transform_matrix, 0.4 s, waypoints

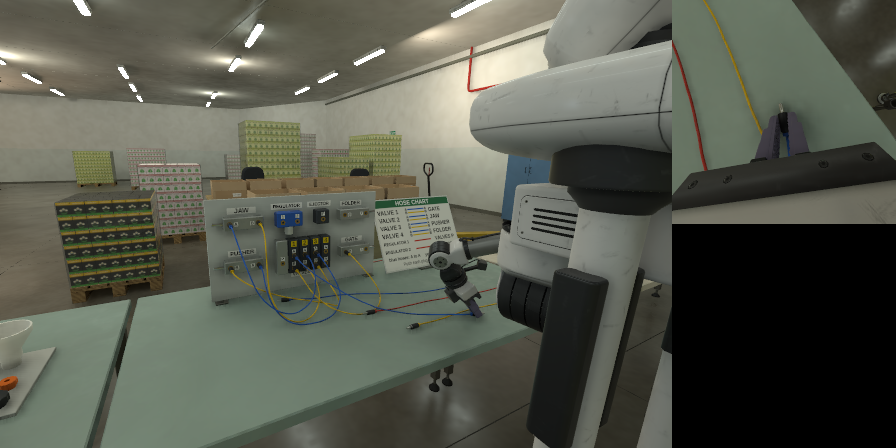R 573 -282 16, -17 -54 -82, -95 31 0, 13. Base. Camera -26 490 475, 87 -44 -21, -44 -90 1
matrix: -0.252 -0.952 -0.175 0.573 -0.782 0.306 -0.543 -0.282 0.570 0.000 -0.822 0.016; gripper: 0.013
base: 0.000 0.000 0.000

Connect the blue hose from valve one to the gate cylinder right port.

matrix: 0.130 -0.987 0.093 0.580 -0.812 -0.160 -0.562 -0.266 0.570 -0.002 -0.822 0.126; gripper: 0.000
